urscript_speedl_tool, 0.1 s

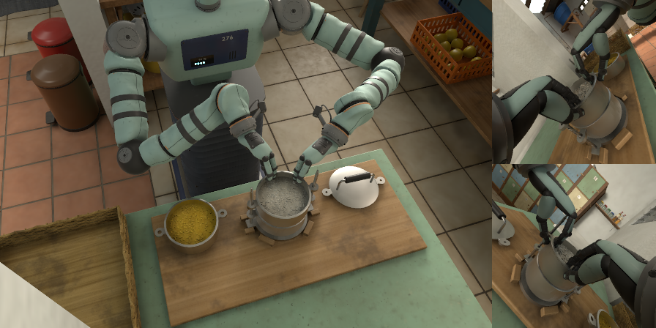R 54 798 531, 23 91 -33, 43 -40 -81, 4, tips 13 32 105, 20 48 106, 4 49 105. L 128 799 523, -32 91 -27, 57 42 71, 4, tips 13 -30 104, 17 -47 106, 3 -47 105. Base. Camera 1752, 0 82 58, 100 0 0

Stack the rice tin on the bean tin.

speedl(in_tool([-0.034, 0.009, -0.127, -0.05, 0.06, -0.12]), a=5) # right
rq_move(187) # right
set_thumb([0.000, -0.058, 0.002]) # right
set_index([-0.005, 0.059, 0.001]) # right
set_middle([0.000, 0.058, 0.006]) # right
speedl(in_tool([0.051, -0.060, -0.104, 0.04, -0.04, -0.03]), a=5) # left
rq_move(182) # left
set_thumb([-0.001, 0.066, 0.005]) # left
set_index([0.000, -0.070, 0.000]) # left
set_middle([0.000, -0.061, 0.000]) # left
set_base([0.000, 0.000, 0.00])
